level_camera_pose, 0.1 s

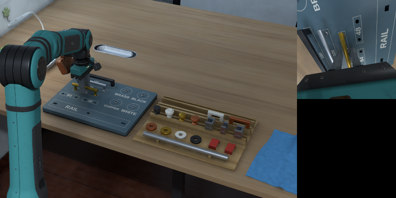R -279 1140 1683, 0 100 0, -44 0 -90, 26. Camera 1935, -1 58 81, 100 2 0
R430785671500600500456500410026

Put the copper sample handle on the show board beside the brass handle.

R430783671
